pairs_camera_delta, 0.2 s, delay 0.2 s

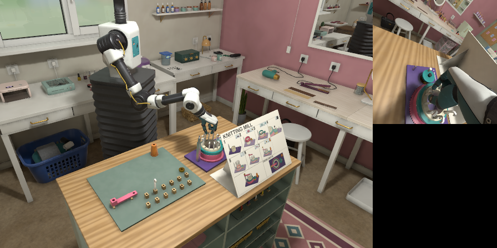R 124 44 1400, -1 86 51, 99 -6 12, 6, tips 15 32 125, 15 61 125, 6 44 68, -10 41 62, -22 39 57. Base. Camera 1672, 2 -86 -51

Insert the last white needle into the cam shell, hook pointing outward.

position x=-29 y=-23 z=-34 rotation rx=-0.6 ry=-2.2 rz=-1.2 grip=-1 thumb thumb_x=+0 thumb_y=+0 thumb_z=+0 index index_x=+0 index_y=+1 index_z=-1 middle middle_x=+0 middle_y=-2 middle_z=+4 ring ring_x=+0 ring_y=+0 ring_z=+3 little little_x=+0 little_y=+1 little_z=+1 | base forward=+0 left=+0 turn_left=+0.0
